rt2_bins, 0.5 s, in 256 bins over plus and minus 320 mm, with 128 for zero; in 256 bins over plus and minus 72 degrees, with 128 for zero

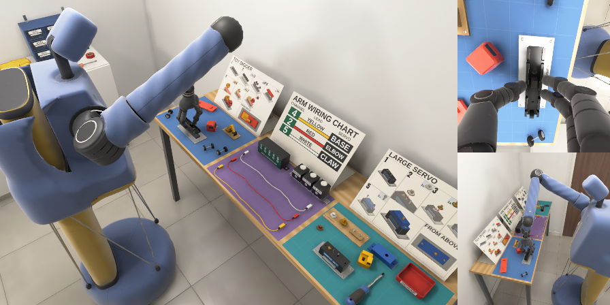R 549 144 64, -3 0 -100, -99 -14 3, 27, tips 0 -25 176, 15 24 177, -15 24 177. Base. Camera 48 -1158 1154, 36 63 -69, 87 -50 0

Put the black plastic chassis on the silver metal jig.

0 128 127 126 127 128 127 235 128 128 128 128 128 128 128 128 128 128 128 128
